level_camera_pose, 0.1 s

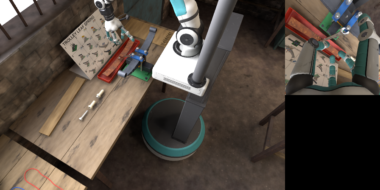R -148 841 939, 26 96 -12, -63 8 -77, 36, tips 0 -27 147, 94 -31 142, 15 21 146, -16 21 147, -95 -31 142. Base. Camera 1923, 0 85 53, 100 0 0
R463710485526596488437508423036t500500500i500500500m500500500r500500500l500500500 B500500500

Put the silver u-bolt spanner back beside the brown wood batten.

R463711485527596488437508423036i505498496r500499500l494498496
